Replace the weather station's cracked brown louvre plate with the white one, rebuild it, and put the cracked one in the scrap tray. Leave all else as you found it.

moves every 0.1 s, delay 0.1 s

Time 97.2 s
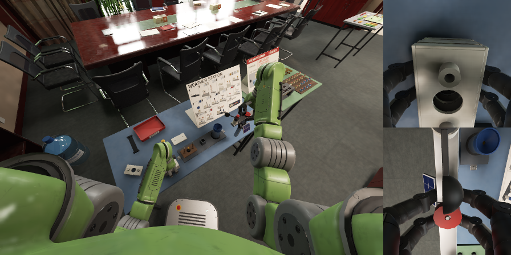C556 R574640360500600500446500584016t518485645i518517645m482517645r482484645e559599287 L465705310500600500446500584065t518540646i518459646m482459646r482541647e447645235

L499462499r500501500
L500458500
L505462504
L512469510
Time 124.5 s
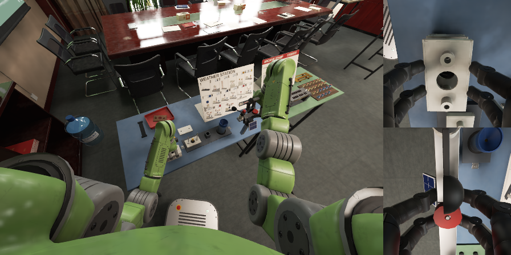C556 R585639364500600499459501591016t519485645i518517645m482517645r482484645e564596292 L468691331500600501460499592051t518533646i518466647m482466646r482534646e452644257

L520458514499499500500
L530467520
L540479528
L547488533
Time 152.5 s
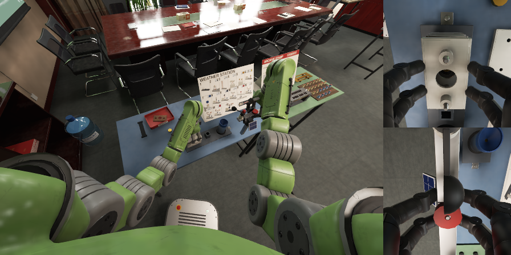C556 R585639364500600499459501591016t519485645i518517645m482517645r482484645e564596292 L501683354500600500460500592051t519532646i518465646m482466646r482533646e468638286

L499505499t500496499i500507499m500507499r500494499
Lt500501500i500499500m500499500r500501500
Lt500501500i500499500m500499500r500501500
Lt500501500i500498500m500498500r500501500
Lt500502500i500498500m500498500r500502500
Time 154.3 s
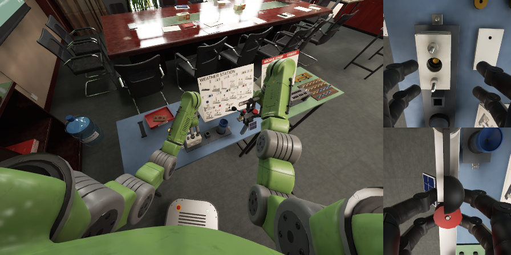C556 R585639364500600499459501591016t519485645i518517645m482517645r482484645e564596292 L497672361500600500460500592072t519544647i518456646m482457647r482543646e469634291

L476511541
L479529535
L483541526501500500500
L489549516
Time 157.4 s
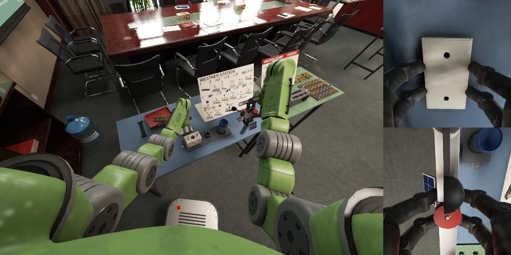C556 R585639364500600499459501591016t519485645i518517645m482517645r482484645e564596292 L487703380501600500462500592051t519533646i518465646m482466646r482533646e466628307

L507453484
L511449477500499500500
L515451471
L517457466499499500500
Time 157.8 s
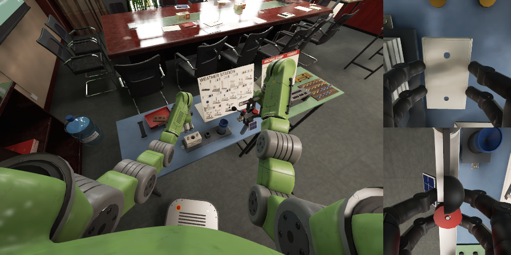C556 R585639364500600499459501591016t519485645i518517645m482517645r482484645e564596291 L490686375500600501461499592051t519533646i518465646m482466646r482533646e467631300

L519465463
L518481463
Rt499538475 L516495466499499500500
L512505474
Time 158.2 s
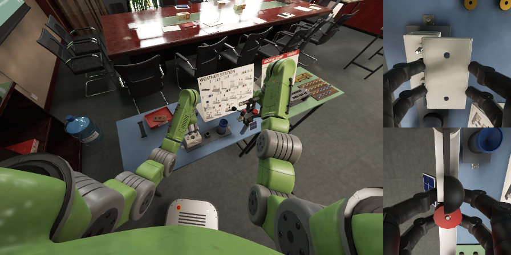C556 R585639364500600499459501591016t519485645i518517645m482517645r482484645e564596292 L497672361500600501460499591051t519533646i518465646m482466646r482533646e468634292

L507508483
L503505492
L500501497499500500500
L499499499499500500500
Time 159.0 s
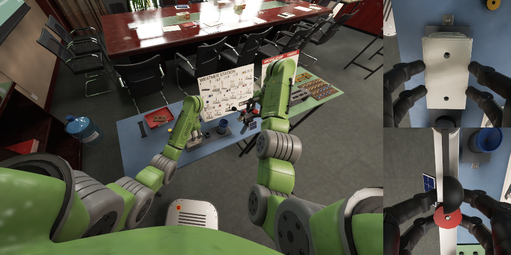C556 R585639364500600499459501591016t518485645i518517645m482517645r482484645e564596292 L501674354500600500459500591051t519533646i518465646m482466646r482533646e469636287

L500509499
L499509499
L499506499
hold
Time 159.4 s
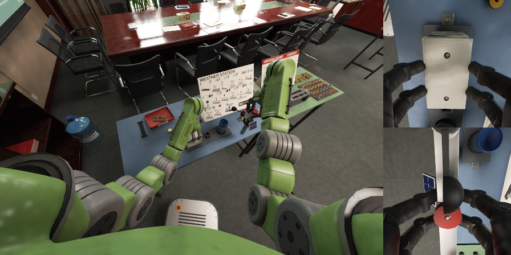C556 R585639364500600499459501591016t518485645i518517645m482517645r482484645e564596292 L501677354500600500459500591051t519533646i518465646m482466646r482533646e469637287

hold
hold
hold
L499505499
L499510499t500489497i500517496m500518496r500483496
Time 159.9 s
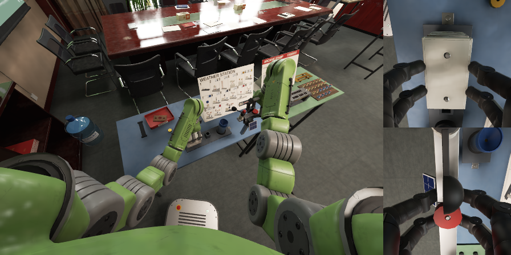C556 R585639364500600499459501591016t518485645i518517645m482517645r482484645e564596292 L501679354500600500459500591051t519533646i518465646m482466646r482533646e469638287

L499508499t500496499i500506499m500506499r500494499
Lt500501500i500499500m500499500r500501500
Lt500501500i500499500m500499500r500501500
L498499498500501500500t500502500i500499500m500498500r500501500
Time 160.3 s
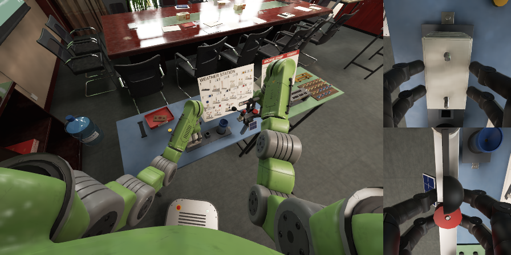C556 R585639364500600499459501591016t518485645i518517645m482517645r482484645e564596292 L501682354500600500459500591055t519534646i518464646m482464646r482535646e468639286

Lt500502500i500498500m500498500r500502500
L499500499t500505500i500496500m500496500r500504500
Lr500504500
Li500498500
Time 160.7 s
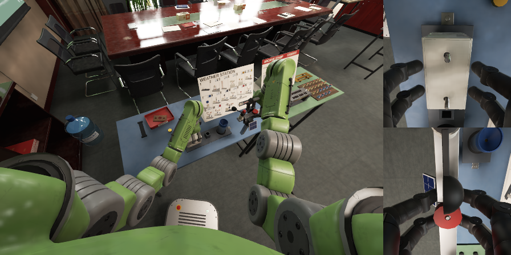C556 R585639364500600499459501591016t518485645i518517645m482517645r482484645e564596292 L501682354500600500460500591061t519538646i518461646m482461646r482538646e468639286

hold
hold
Lr500501501
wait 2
L499488499500499499500t500504501i500496501m500496501r500504500
L498477501500497499500t500497501i500503501m500503501r500497500
L492473510500488500500t500491500i500509500m500509500r500491500
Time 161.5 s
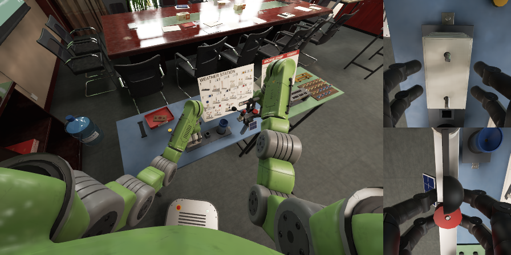C556 R585639364500600499459501591016t518485645i518517645m482517645r482484645e564596292 L501682354500600500460500591064t519540646i518460646m482460646r482541647e468638286

L486476519500477500500t500488500i500512500m500512500r500488500
L477480527500469500500t500493500i500507500m500507500r500492500
L468488529500464500500t500495499i500507499m500507499r500493499
L461503523500462500500t500498500i500502500m500502500r500498500
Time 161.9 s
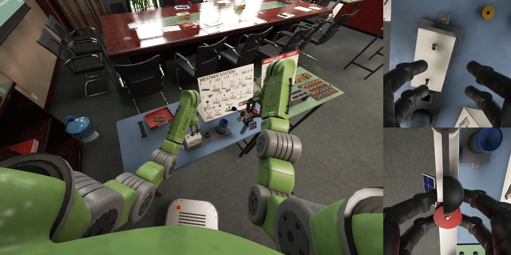C556 R584639364500600499459501591016t518485645i518517645m482517645r482484645e564596292 L496671361501600500435500576046t519531647i518469647m482468647r482532647e468633293

L459518514500461500500t500497499i500504499m500504499r500496499
L458533504500457500500t500491498i500512497m500512497r500488497
L458542498501454500500t500499500i500502500m500502500r500497500
L460547495501454501500t500494499i500509498m500509498r500491498
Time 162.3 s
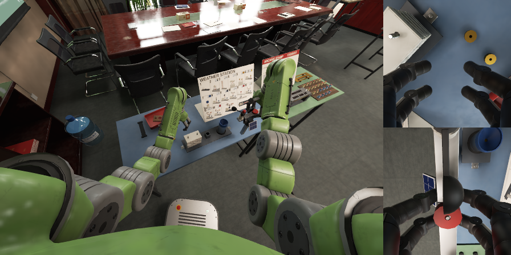C556 R585639364500600499459501591016t518485645i518517645m482517645r482484645e564596291 L480677368501600499404501527035t519526646i518475646m482474645r482525646e462635296

L465545495501457501500t500503502i500495502m500495502r500505502
L476536497501466500500t500503501
L487524498501478500500
L494512498501489500500
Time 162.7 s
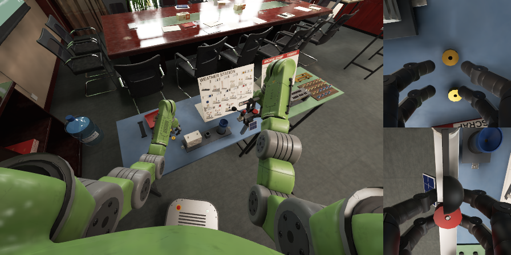C556 R585639364500600499459501591016t518485645i518517645m482517645r482484645e564596292 L466696368500600500405500468034t519525647i518475646m482475646r482524646e456641291

L498503498r500501500
hold
L500498499500500500500
hold
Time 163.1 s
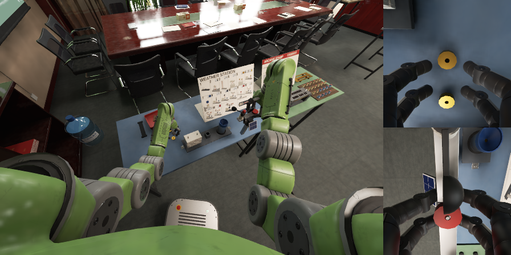C556 R585639364500600499459501591016t518485645i518517645m482517645r482484645e564596292 L464699367500600500409500459038t519527647i518473647m482473647r482527647e455642290

hold
L499506499
L500511498t500497500i500503500m500503500r500497500
L500513498500499500500t500491500i500509500m500509500r500491500
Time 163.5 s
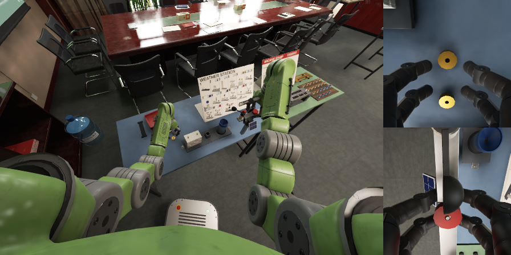C556 R585639364500600499459501591016t518485645i518517645m482517645r482484645e564596292 L464700367500600500409500459038t519527647i518473647m482473647r482527647e455641290

L500510498t500488500i500512500m500512500r500488500
L499505499t500496499i500507498m500507498r500493498
Lt500499500i500501500m500502500r500498500
Lt500498499i500503499m500501499r500498499
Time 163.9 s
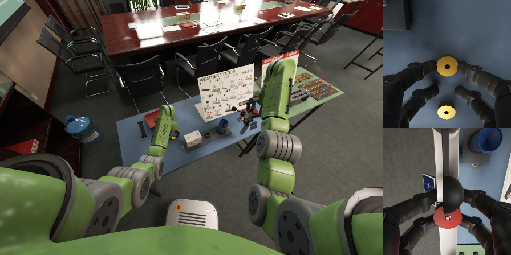C556 R585639364500600499459501591016t518485645i518517645m482517645r482484645e564596292 L464704367500600500409500458022t519519647i518481647m482482647r482518647e455642290

Lt500491497i500512496m500510497r500490497
Lt500485495i500520493m500519493r500481493
Lt500482493i500525490m500521491r500479491
Li500524490m500514494r500486494
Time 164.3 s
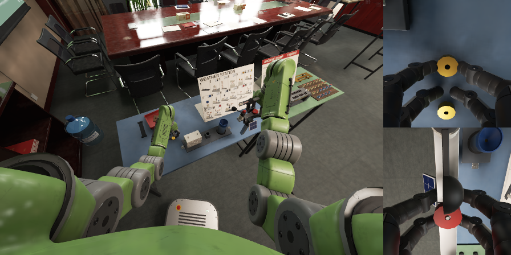C556 R585639364500600499459501591016t518485645i518517645m482517645r482484645e564596292 L464704367500600500409500458020t519518646i518482646m482492643r482508643e455642290

hold
L500498498
L501488498500495501500
L505475498501487501500
L517462498501473500500
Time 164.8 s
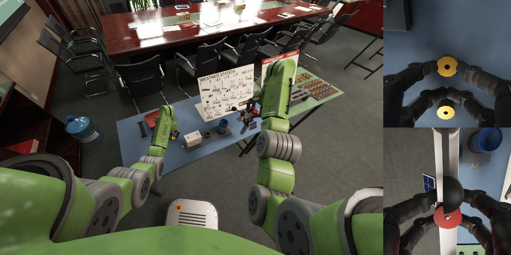C556 R585639364500600499459501591016t518485645i518517645m482517645r482484645e564596292 L465703367500600500410500456019t519517646i518482646m482494643r482505643e455642290

L530455496500461500500
L540453495500454500500
L546456494500451500500
L549460491499450499500
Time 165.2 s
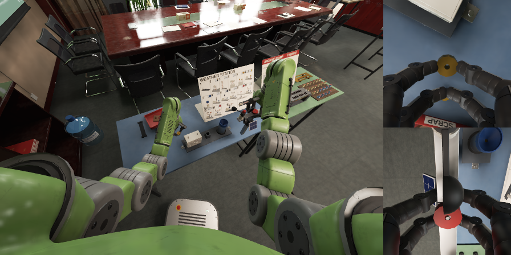C556 R585639364500600499459501591016t518485645i518517645m482517645r482484645e564596292 L476686366499600501442500418019t519517646i518482646m482494643r482505643e460640291

L550464489499451499500
L546476484500457499500
L539489480500464500500
L526501479499472499500
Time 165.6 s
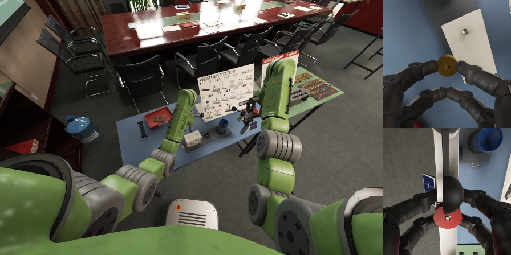C556 R584639364500600499459501591016t518485645i518517645m482517645r482484645e564596292 L496672361499600501507501400019t519517646i518482646m482494643r482505643e468636293

L515507483500480499500
L505506490500489499500
L500502496
hold
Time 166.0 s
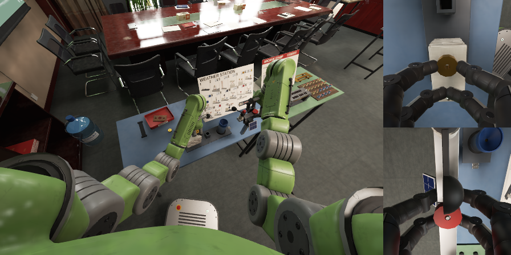C556 R584639364500600499459501591016t518485645i518517645m482517645r482484645e563596292 L504674355500600501537501407019t519517646i518482646m482494643r482505643e471638290

hold
hold
L499502498500501500500
L498506498
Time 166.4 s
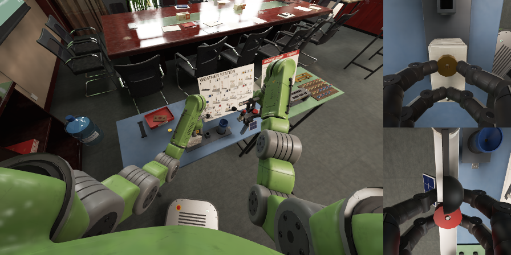C556 R585639364500600499459501591016t518485645i518517645m482517645r482484645e564596292 L504674355500600500538500407019t519517646i518482646m482494643r482505643e471638290

L498509498
L498510499500502500500
L498506502500515500500
L498501504500530500500
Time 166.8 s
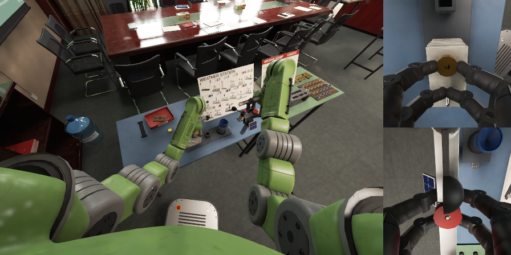C556 R585639364500600499459501591016t518485645i518517645m482517645r482484645e564596292 L503678355500600500536500407019t519517646i518482646m482494643r482505643e471639289

L499500506500546500500
L500500508500556500500
L502500508500561500500
L504500507500562500500
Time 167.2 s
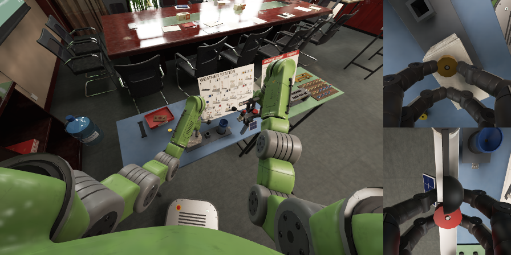C556 R585639364500600499459501591016t518485645i518517645m482517645r482484645e564596292 L503678358500600500477500403019t519517646i518482646m482494643r482505643e471638291

L506500506500562500500
L508500504500562500500
L509500502500562500500
L509500500500562500500
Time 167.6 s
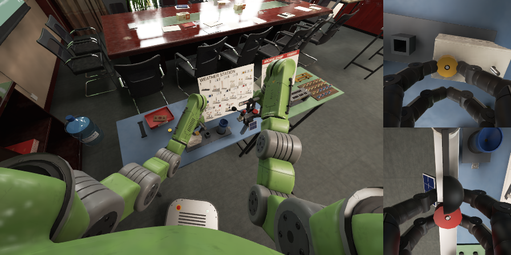C556 R585639364500600499459501591016t518485645i518517645m482517645r482484645e564596292 L506678361500600500410500457019t519517646i518482646m482494643r482505643e473635294

L509500497500562500500
L509500495500562500500
L508500493500562500500
L507500491500562500500
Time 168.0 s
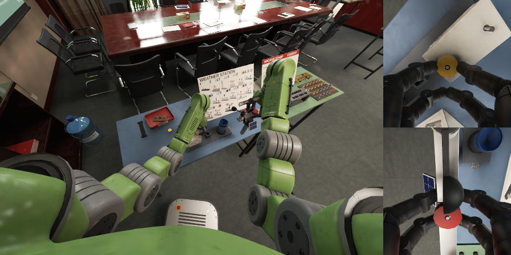C556 R584639364500600499459501591016t518485645i518517645m482517645r482484645e563596292 L510678361500600500410500544019t519517646i518482646m482494643r482505643e475633294

L505500490500561500500
L503500489500561500500
L500500488500562499500
L498500488500562499500
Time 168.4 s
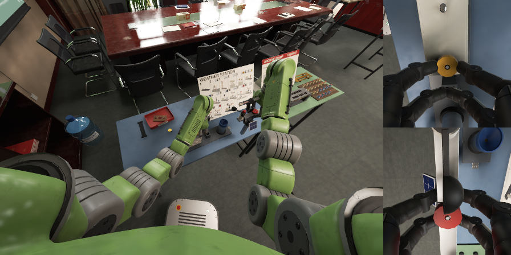C556 R584639364500600499459501591016t518485645i518517645m482517645r482484645e564596292 L513678358499600500478500597019t519517646i518482646m482494643r482505643e475633292

L496500489500562500500
L494500490500562500500e496503493
L492500491500562500500e495504495
L490500493500562500500
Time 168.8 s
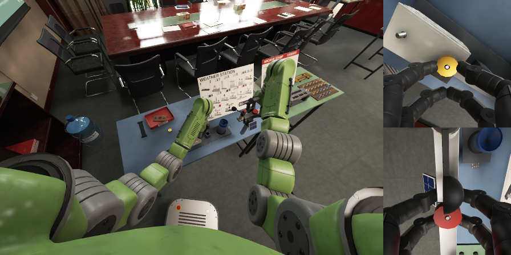C556 R585639364500600499459501591016t518485645i518517645m482517645r482484645e564596292 L512678354500600500562500578019t519517646i518482646m482494643r482505643e474634289

L489500495500562500500
L489500497500560500500t500487495i500519493m500509496r500491496
L490500499500552500500t500496499i500507498m500503499r500497499
L492500500500540500500t500501500i500499500m500499500r500501500
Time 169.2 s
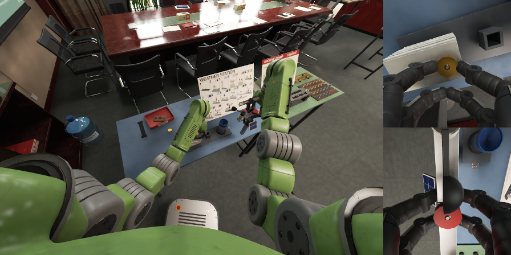C556 R585639364500600499459501591016t518485645i518517645m482517645r482484645e564596292 L508679352500600500600500501019t519517646i518482646m482494643r482506643e471634286

L495500500500523500500t500501500i500499500m500499500r500501500
L498500499499506500500t500502500i500499500m500498500r500502500
L501499499500486500500t500502500i500498500m500498500r500502500
L504499498500470500500t500505500i500495500m500492501r500508501
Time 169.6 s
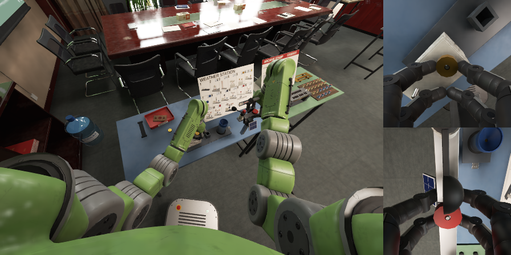C556 R585639364500600499459501591016t518485645i518517645m482517645r482484645e564596292 L506679352500600500593500465024t519519647i518480647m482492643r482507643e470633286

L507499499500454500500m500489502r500512502
L508499500500444500500t500502500i500498500m500489503r500512503
L508499502500439500500m500492502r500509502
L508499504500438500500m500495501
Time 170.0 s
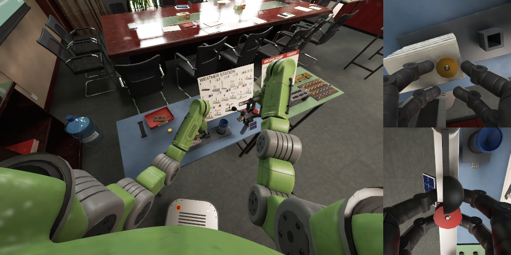C556 R585639364500600499459501591016t518485645i518517645m482517645r482484645e564596292 L509679352500600500599500513032t519524647i518476647m482484645r482516645e472634287

L506498506501438500500m500497501
L504499507501438500500
L502499508500438500500r500501500
L501499508500438500500m500499500
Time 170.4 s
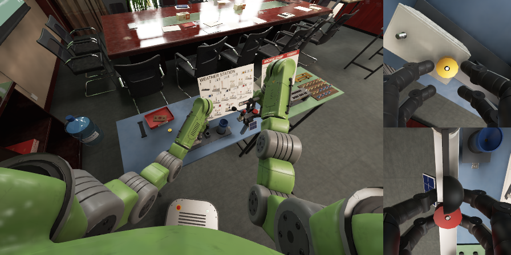C556 R584639364500600499459501591016t518485645i518517645m482517645r482484645e563596292 L512679355500600500552500585032t519524647i518476647m482478647r482523646e474634290

L498498508500438500500
L496499508501438500500
L494499508501438500500
L492499506501438500500
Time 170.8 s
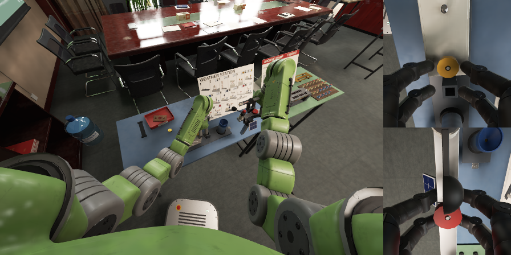C556 R584639364500600499459501591016t518485645i518517645m482517645r482484645e564596292 L512679358500600499466500594032t519524647i518476647m482477647r482523646e475634293

L490498504500438500500
L489499502500438500500
L489499501501438500500
L489499498501438500500
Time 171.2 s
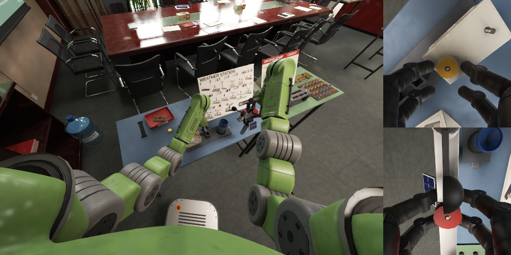C556 R584639364500600499459501591016t518485645i518517645m482517645r482484645e564596292 L509679361499600500402499521032t519524647i518476647m482476647r482523646e474634295

L490499495500439499500
L490499494500438499500
L491499492500438500500
L493499491500438500500
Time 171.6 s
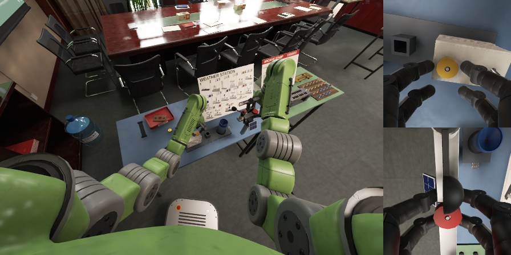C556 R584639364500600499459501591016t518485645i518517645m482517645r482484645e564596292 L505679361500600500416500446032t519524647i518476647m482476647r482523646e472636293

L496499490500438500500
L497500489500440500500t500497500i500503500m500503500r500498500
L499499490500448500500t500495500i500506500m500505500r500496500
L500499492500460500500t500495500m500505500
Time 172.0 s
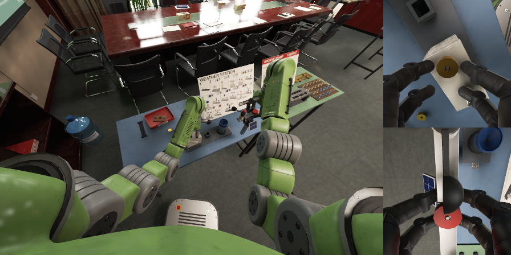C556 R585639364500600499459501591016t518485645i518517645m482517645r482484645e564596292 L503679357500600500500500400030t519523647i518476647m482477647r482523646e471639290

L500499496500477500500t500495500i500506500m500505500r500496501
Lt500499500i500500499m500505500r500496501
Lt500498499i500502499m500501500r500498500
Lt500492497i500511496m500508497r500492497
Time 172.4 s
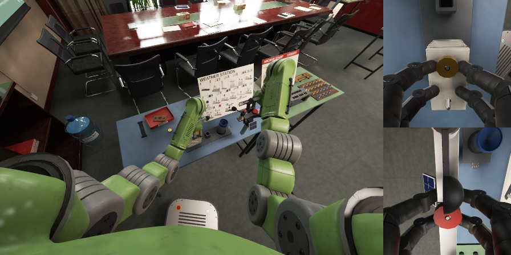C556 R585639364500600499459501591016t518485645i518517645m482517645r482484645e564596292 L504679355500600500537500407023t519519647i518480647m482483647r482519647e470639289

L499499499500503500500t500486495i500520493m500516493r500484493
L498499501500515500500t500482493i500525490m500521490r500480491
L497499503500529500500m500515493r500486493
L498499506500544500500t499482493i500525490r500489495
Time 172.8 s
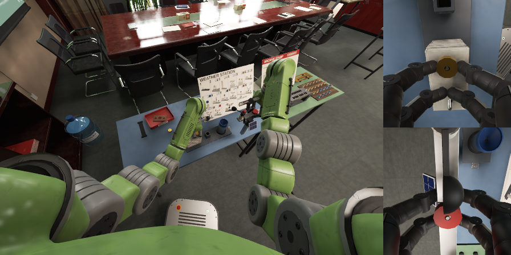C556 R585639364500600499459501591016t518485645i518517645m482517645r482484645e564596292 L503679355500600500534500406020t519518647i518482646m482494643r482508643e470639289

L499499508500555500500
L502498508500560500500
L503499508500561500500
L505499506500561499500
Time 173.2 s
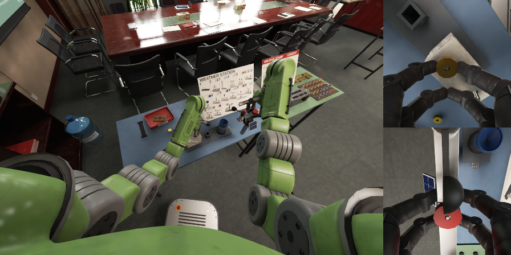C556 R584639364500600499459501591016t518485645i518517645m482517645r482484645e564596292 L504679359500600500458499409019t518517647i518482647m482495642r482506642e471637292

L506499505500561499500
L508499503500561500500
L509499501501561500500
L509499498500561499500
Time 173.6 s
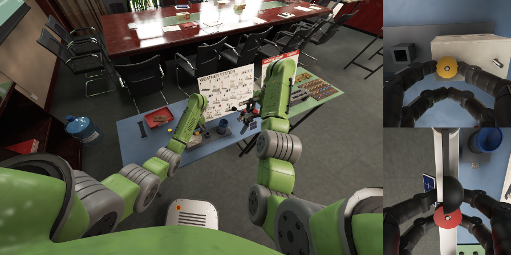C556 R585639364500600499459501591016t518485645i518517645m482517645r482484645e564596292 L506679361500600499406500465019t518517647i518482647m482495642r482506642e473634294

L509499496500561500500
L508499494500561500500
L507498493500561499500e503501497
L505499491500561499500e502503496
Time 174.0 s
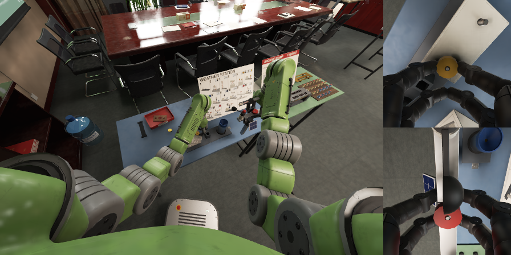C556 R585639364500600499459501591016t518485645i518517645m482517645r482484645e564596292 L510679361499600500413500550019t518517647i518482647m482495642r482506642e475633294

L504499490500561500500e501502495
L501499489500561500500e500502495
L499499488500561500500
L497499489500561500500
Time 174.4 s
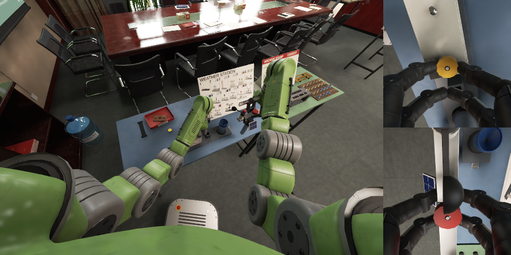C556 R585639364500600499459501591016t518485645i518517645m482517645r482484645e564596292 L513679357500600500495500600019t518517647i518482647m482495642r482506642e475634292

L495498489500561500500
L493498490500561500500t501482492i499524489
L492499492500561500500i499524489
L490499494499561500500i498524489
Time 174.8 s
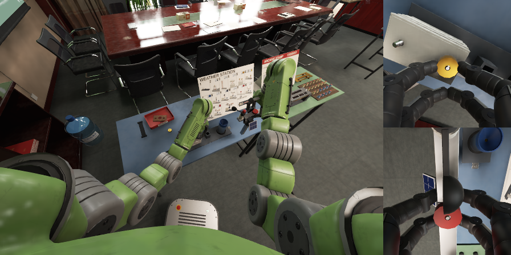C556 R584639364500600499459501591016t518485645i518517645m482517645r482484645e564596292 L511679354500600500566500575019t518518647i518482647m482495642r482506642e473635288

L489498496499561500500i498524489
L489498499500561500500i499524489
L489499500500559500500t499486495i499519493m500508497r500492497
L491498501500551500500t500495499i500507498m500503499r500497499
